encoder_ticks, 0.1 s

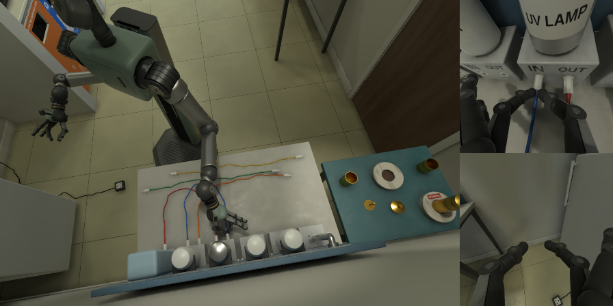R joints -24 5 46 135 -69 -15 129, 439 -317 123, 88 32 -35, 34 -94 -1, 26, tips 0 -23 145, 23 102 129, 0 21 147, -23 103 129. L joints -7 23 36 105 -11 -69 108, 467 684 51, 43 58 -69, 62 -75 -25, 1, tips 0 11 144, 23 -94 136, 0 -7 146, -23 -94 137. Torso joints 752. Base. Camera 513 786 1138, -34 -21 -92, -43 90 -5
1772,2105,2575,3589,1263,1882,3515,26,0,-23,145,23,102,129,0,21,147,-23,103,129,1971,2313,2460,3238,1923,1265,3278,1,0,11,144,23,-94,136,0,-7,146,-23,-94,137,752,0,0,2048

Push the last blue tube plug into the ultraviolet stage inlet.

1771,2105,2575,3589,1263,1882,3515,27,0,-22,145,23,102,129,0,21,147,-23,103,129,1965,2307,2464,3243,1922,1266,3277,0,0,7,142,23,-94,136,0,2,142,-23,-98,133,752,0,0,2048
